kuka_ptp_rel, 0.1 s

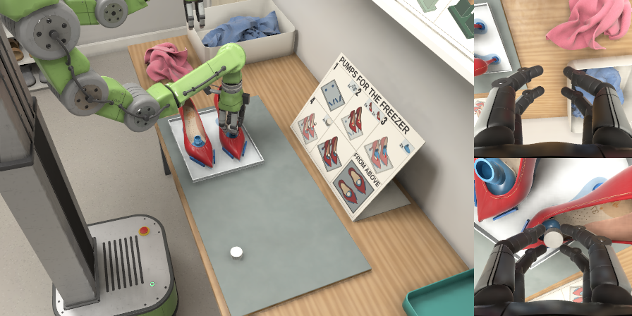R joints -24 10 22 67 137 124 104, 500 -10 81, 0 0 -100, 54 84 0, 20, tips 18 -18 147, 18 18 147, -18 18 147, -18 -19 147. L joints 20 -17 80 55 107 163 -5, 463 336 260, 0 0 -100, 4 100 0, 29, tips 18 22 147, 18 -22 147, -18 -22 147, -18 22 146. Torso joints 821. Base. Camera 237 -1043 1041, 18 67 -72, 97 -26 0

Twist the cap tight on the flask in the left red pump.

R: PTP_REL {A1 0.21, A2 -0.61, A3 0.95, A4 -0.03, A5 0.38, A6 0.05, A7 -7.67}
L: GRIP(29.0)
